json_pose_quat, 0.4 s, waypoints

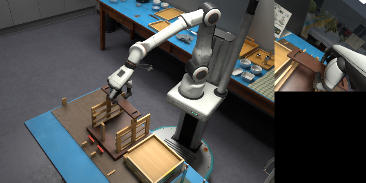R 529 -206 271, 5 7 -100, 98 -19 3, 27, tips 24 34 156, 24 99 157, 9 64 89, -15 61 80, -31 58 74. Base. Camera 1356 468 1255, -63 -43 -65, -62 78 7
{"arm": {"position": [0.529, -0.206, 0.271], "rotation": [0.012, -0.771, -0.636, -0.041], "gripper": 0.027, "thumb": [0.024, 0.034, 0.156], "index": [0.024, 0.099, 0.157], "middle": [0.009, 0.064, 0.089], "ring": [-0.015, 0.061, 0.080], "little": [-0.031, 0.058, 0.074]}, "base": [0.000, 0.000, 0.000]}

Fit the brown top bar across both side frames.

{"arm": {"position": [0.527, -0.205, 0.257], "rotation": [-0.011, -0.765, -0.643, -0.033], "gripper": 0.011, "thumb": [0.024, 0.044, 0.152], "index": [0.025, 0.089, 0.154], "ring": [-0.015, 0.062, 0.079], "little": [-0.030, 0.057, 0.075]}}
